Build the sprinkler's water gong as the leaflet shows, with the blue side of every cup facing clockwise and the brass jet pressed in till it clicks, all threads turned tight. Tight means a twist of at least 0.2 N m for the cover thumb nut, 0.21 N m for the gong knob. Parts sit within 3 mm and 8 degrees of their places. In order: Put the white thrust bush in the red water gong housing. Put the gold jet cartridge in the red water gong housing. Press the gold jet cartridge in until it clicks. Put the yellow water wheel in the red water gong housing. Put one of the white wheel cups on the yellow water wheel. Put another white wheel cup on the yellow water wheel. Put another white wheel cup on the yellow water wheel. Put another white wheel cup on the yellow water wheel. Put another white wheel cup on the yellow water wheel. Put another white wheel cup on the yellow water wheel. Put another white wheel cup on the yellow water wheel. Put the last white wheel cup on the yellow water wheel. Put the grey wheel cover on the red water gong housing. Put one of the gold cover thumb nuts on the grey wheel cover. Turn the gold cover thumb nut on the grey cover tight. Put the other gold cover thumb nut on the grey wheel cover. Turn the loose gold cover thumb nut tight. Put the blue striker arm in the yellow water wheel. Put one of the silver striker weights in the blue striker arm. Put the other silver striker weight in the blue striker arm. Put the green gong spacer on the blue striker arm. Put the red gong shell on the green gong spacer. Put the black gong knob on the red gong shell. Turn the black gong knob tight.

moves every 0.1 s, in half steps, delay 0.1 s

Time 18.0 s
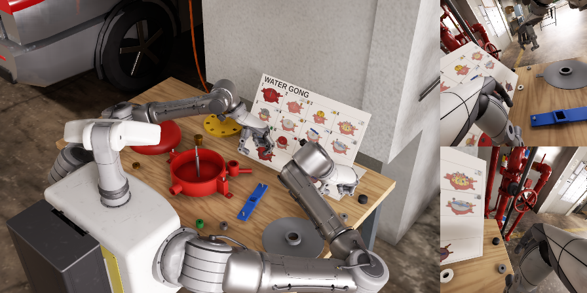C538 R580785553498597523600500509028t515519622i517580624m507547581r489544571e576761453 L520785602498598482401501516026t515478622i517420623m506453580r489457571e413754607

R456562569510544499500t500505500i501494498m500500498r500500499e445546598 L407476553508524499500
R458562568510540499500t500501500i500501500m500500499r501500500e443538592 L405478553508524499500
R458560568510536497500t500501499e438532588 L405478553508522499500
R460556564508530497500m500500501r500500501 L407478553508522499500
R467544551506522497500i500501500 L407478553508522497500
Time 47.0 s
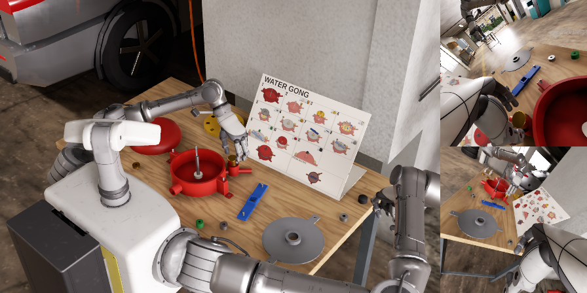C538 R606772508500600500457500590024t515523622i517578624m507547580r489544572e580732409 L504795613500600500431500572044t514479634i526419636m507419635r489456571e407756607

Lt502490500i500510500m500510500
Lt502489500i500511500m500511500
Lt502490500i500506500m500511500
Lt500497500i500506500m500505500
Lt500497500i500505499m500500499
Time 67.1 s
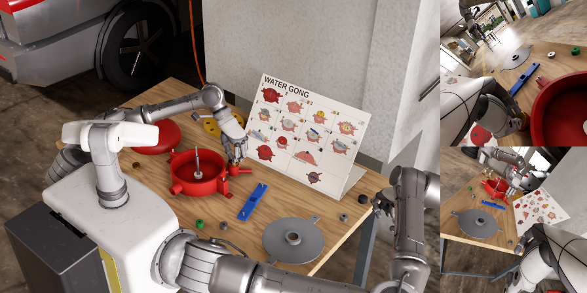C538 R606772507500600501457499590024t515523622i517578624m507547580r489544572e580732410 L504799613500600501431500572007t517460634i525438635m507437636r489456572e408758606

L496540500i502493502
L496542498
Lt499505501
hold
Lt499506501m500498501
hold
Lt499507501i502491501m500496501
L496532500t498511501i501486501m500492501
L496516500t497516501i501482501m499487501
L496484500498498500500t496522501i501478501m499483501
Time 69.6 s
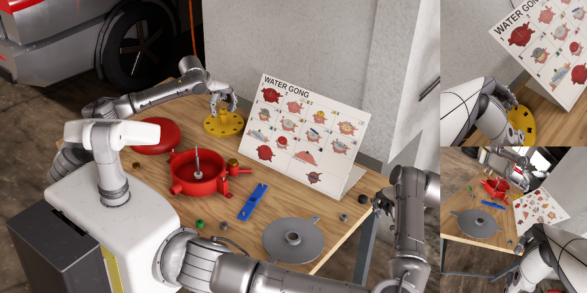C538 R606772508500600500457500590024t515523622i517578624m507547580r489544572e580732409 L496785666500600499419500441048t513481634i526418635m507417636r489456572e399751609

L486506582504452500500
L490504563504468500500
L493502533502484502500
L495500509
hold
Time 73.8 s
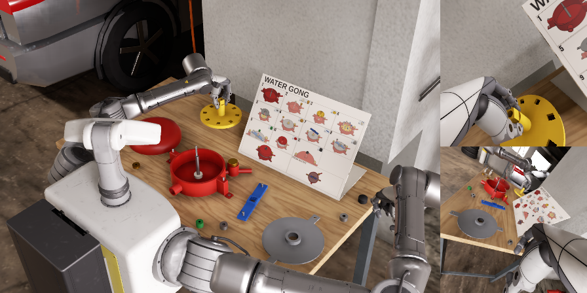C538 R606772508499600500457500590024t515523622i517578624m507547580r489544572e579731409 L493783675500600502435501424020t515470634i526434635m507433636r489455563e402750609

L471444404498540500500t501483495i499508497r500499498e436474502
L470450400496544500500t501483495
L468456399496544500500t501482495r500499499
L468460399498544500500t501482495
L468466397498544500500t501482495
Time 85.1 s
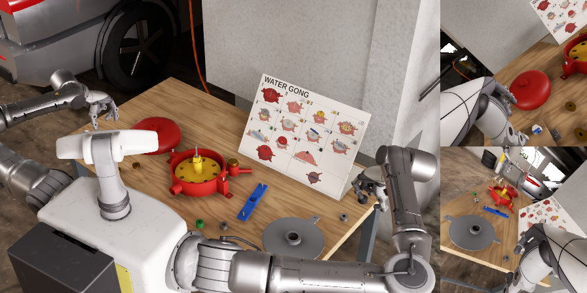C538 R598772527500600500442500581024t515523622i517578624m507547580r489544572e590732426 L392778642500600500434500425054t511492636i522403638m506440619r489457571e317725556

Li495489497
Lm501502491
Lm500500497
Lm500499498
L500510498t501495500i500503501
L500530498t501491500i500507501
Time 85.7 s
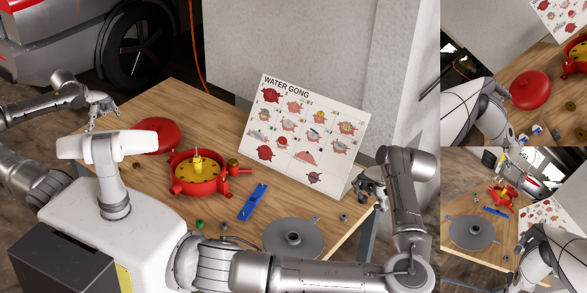C538 R598772527500600500442500581024t515523622i517578624m507547580r489544572e590732426 L392778642500600500434500425073t509510633i516388634m507453581r489457571e317725556

L500552496t502490500i500510501
L502572496t502490500i500510500
L502572498t502490501i500509500
L500560498t502490501i500509500
L500536496t502490500i500510500
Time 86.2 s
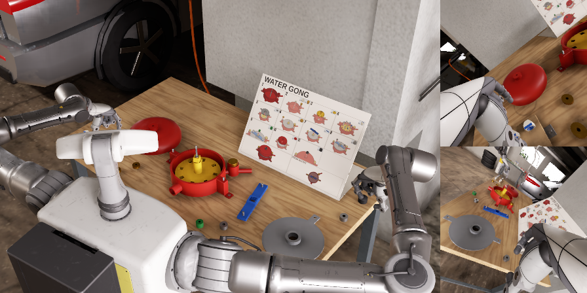C538 R598772527500600500442500581024t515523622i517578624m507547580r489544572e590732426 L393793642500600500434500425051t511495634i516402635m507453580r489457571e318735557

L500514496t502491500i500511500
Lt502491500i500511500
Lt501491500i500511500
Lt501492500i500505500
Lt501494500i500505500
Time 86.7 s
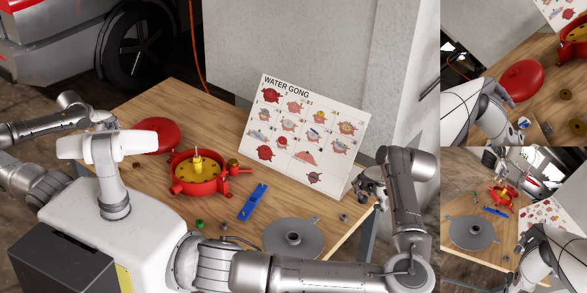C538 R598772527500600500442500581024t515523622i517578624m507547580r489544572e590732426 L393798642500600500434500425028t514480634i516419636m507453580r489457571e318738557

Lt499502500i500504500
L500500498t500496499i501511498m500500498r500500499
L500506500t500499500i500502500m499500500r500500501
L500508500t500496500i500503500m500500501r500499500
L500508500t501491498i501508498m500500498r500499498
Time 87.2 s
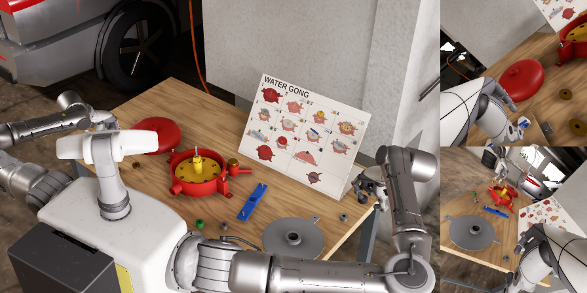C538 R598772527500600500442500581024t515523622i517578624m507547580r489544572e590732426 L393799642500600500434500425017t515474634i517428635m507453579r489457571e318739557

L500508500t500499500i499500500m500500501r499500500
L502508500t500502501i499495501m500500501r500501501
L502516500
L500530500
L498532498t500501500
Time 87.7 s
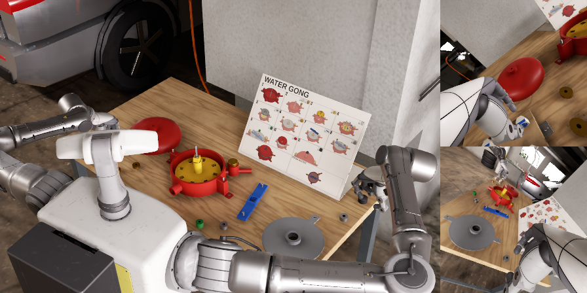C538 R598772527500600500442500581024t515523622i517578624m507547580r489544572e590732426 L394802643500600500434500425017t515473634i516426636m507453580r489457571e319741557

L498524498
L500512498
hold
hold
hold
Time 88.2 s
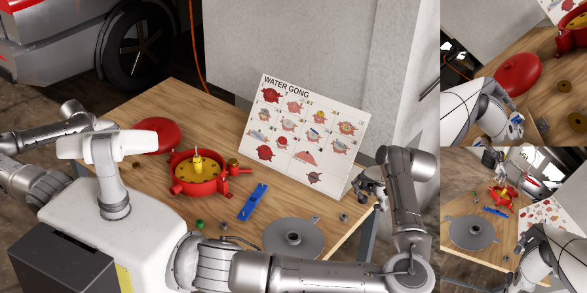C538 R598772527500600500442500581024t515523622i517578624m507547580r489544572e590732426 L393808643500600500434500425018t515473634i516426636m507453580r489457571e320745557

hold
Lt501497500i500503500
Lt501494500i500506500
hold
Lt501495500i500506500
Lt501496500i501506500
Lt501496500i501506500
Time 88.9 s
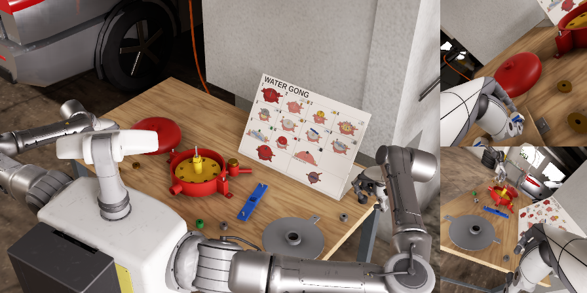C538 R598772527500600500442500581024t515523622i517578624m507547580r489544572e590732426 L394808643500600500434500425009t516467634i517432636m507453580r489457571e320745557

Lt501496500i501506500
Lt500498499i500503499
Lt500495498i500506497m500500497r500499498
Li500505498r500500497
L498496498t501493499i501506499m500500496r500500497
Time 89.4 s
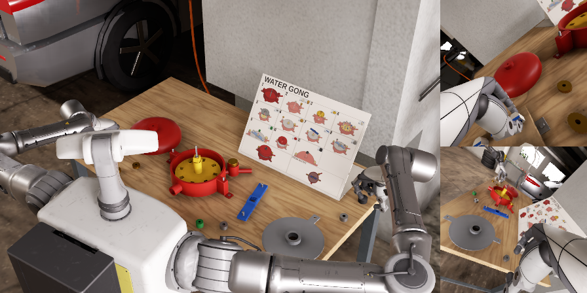C538 R598772527500600500442500581024t515523622i517578624m507547580r489544572e590732426 L394808643500600500434500425004t516465634i517437636m507453580r489457571e320745557

L498486498m500500497r500500497
L502472496500502500500m500500497r500500497
L515454487500512500500
L532442477500524500500m500500498r500499498
L555444462500540500500
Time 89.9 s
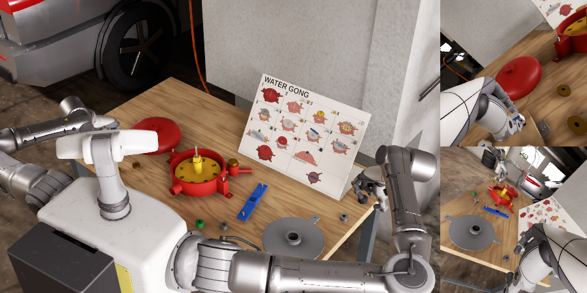C538 R598772527500600500442500581024t515523622i517578624m507547580r489544572e590732426 L395802642500600500431500428004t516465635i517436636m507453575r489457566e319742557

L572454450500556500500
L579466444498564500500
L577474446498566500500
L572480450498566500500
L570484452498566500500
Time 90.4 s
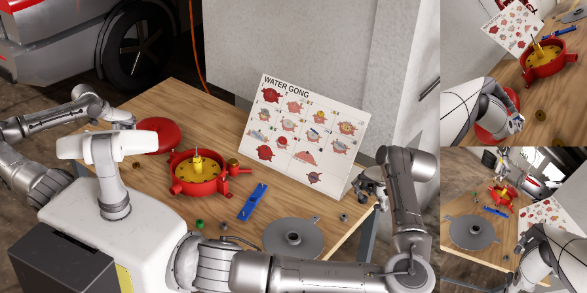C538 R598772527500600500442500581024t515523622i517578624m507547580r489544572e590732426 L413791630500600501405500470004t516465635i517436636m507453573r489455565e325739564

L568486454498566500500
L568488452498566500500
L570490452498566500500
L572492452500566500500
L574494450500566498500
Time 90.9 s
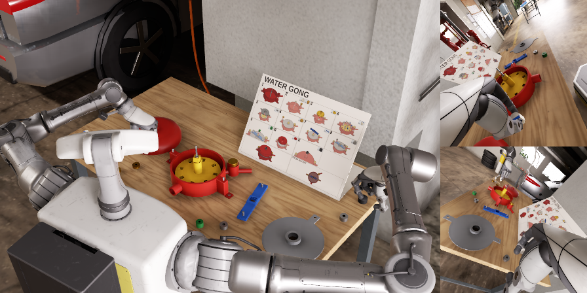C538 R598772527500600500442500581024t515523622i517578624m507547580r489544572e590732426 L432788617499600500405499531004t516465635i517436636m507453573r489455565e340747575

L577496446498566500500
L581502445498564500500
L581512445500560500500
L568530452500546500500
L549542464500530500500
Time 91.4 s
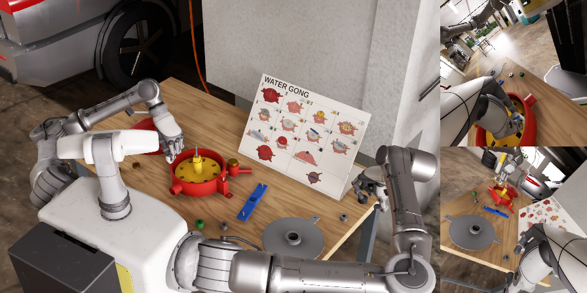C538 R599772527500600500442500581024t515523622i517578624m507547580r489544572e590732425 L454789603500600500440500580004t516465635i517436636m507453573r489455565e366754586

L522540482500516500500
L504530494
hold
L496504500
hold
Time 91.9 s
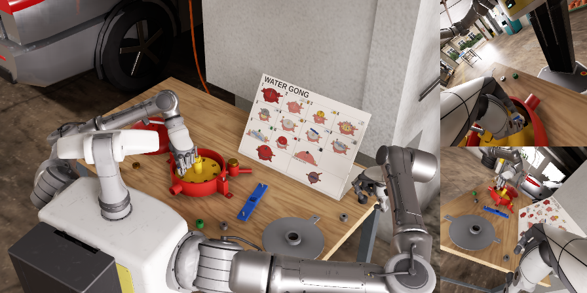C538 R598772527500600500442500581024t515523622i517578624m507547580r489544572e590732425 L461798599500600500452500588004t516465635i517436636m507453573r489455565e374759586

L498498498
L498500498
L498508500498500498500
L496516500496498498500
L496516500
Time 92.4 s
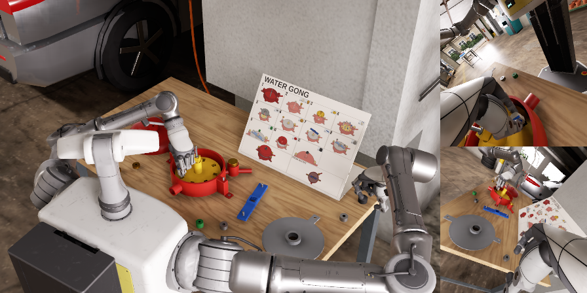C538 R599772527499600500442500581024t515523622i517578624m507547580r489544572e590732425 L460799599501600499452501588004t516465635i517436636m507453573r489455565e374760586

L498512500
L498506498
L498502498
hold
hold
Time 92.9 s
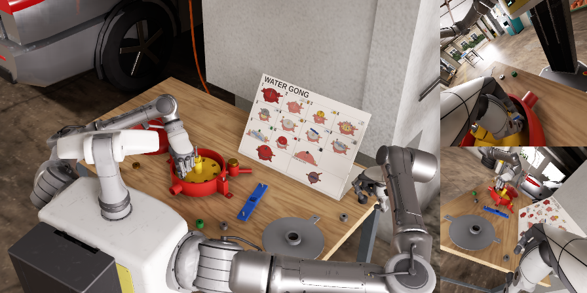C538 R599772527499600500442500581024t515523622i517578624m507547580r489544572e590732425 L460802599501600499451502587004t516465635i517436636m507453573r489455565e374762586

L498504500
L498508498500498500500
L503506490500484500500
L509500483500466498500
L516498479500450498500
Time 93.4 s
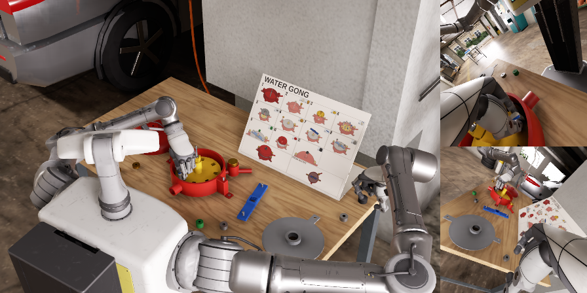C538 R599772527499600500442500581024t515523622i517578624m507547580r489544572e590732425 L461803598501600499444502583004t516465635i517437636m507453573r489455565e373763585

L520498478500442500500
L524498480500438500500
L526500482500440498500
L523500484500448498500
L521498490500456498500
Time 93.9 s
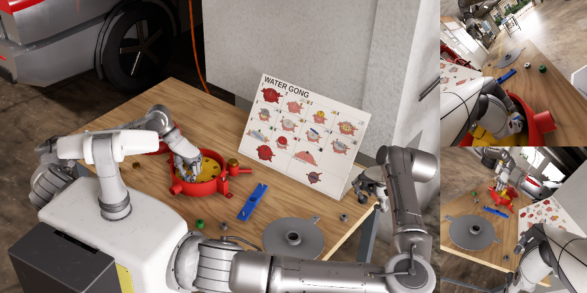C538 R599772527499600500442499581024t515523622i517578624m507547580r489544572e590732425 L468803593501600499409501542004t516465635i517437636m507453573r489455565e364766581

L512498495500474498500e496506496
hold
hold
hold
hold
hold
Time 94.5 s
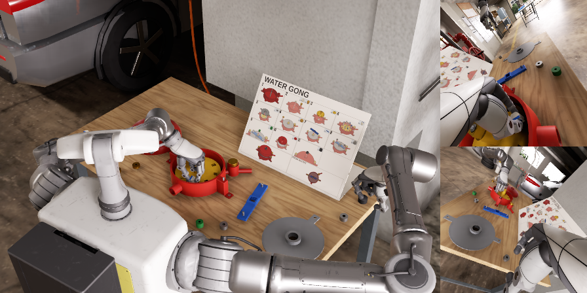C538 R599772527499600500442500581024t515523622i517578624m507547580r489544572e590732425 L470803592502600499404502528004t516465635i517437636m507453573r489455565e363768579

L498500500
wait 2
Lt500496499i500505499
Lt500499500i500502500
Lt500501500i500499500
hold
Lt500501500
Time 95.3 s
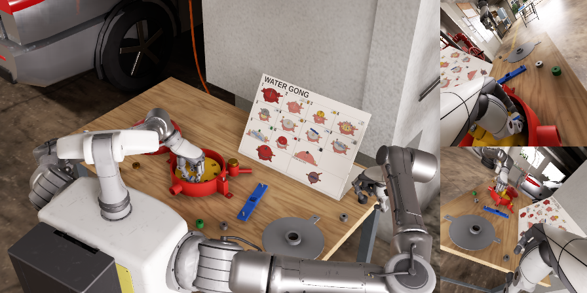C538 R599772527499600500442500581024t515523622i517578624m507547580r489544572e590732425 L470803592502600499404502528006t516466635i517436637m507453573r489455565e363768579

Lt500501500i500499500
Lt500503500i500496500
Lt499506499i499492499m500500502r500500502
Lt499508499i499491499m500501504r500501504
Lt499505500m500501504r500501505
Lt500502500m500501503r500501504
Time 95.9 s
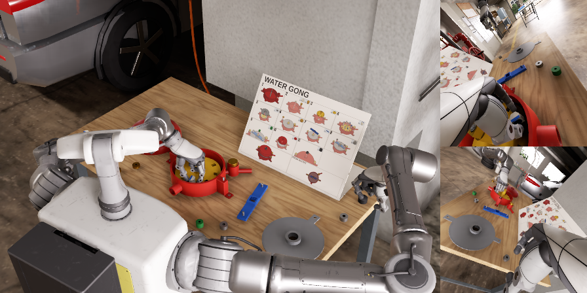C538 R599772527499600500442500581024t515523622i517578624m507547580r489544572e590732425 L470803592502600499404502528017t515473634i517427635m507453576r489456568e363768579

Lm500500502
Lt500499500m500499502
L498490500r500500501
L496478500
L488462503500496500500m500500501
L473452510500492500500
